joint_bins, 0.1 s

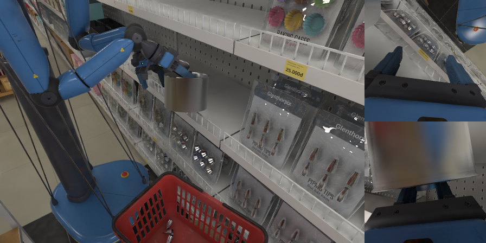R joints -39 -1 117 -19 -71 2, 503 37 1010, 73 19 -65, -46 84 -27, 40. L joints -15 -24 131 1 -90 91, 338 140 910, 28 -10 -95, -93 23 -30, 94. Torso joints 745. Camera 629 -747 1390, -15 79 -59, 98 17 -3

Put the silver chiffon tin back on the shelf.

128 135 116 135 139 131 83 128 128 128 128 128 128 255 128
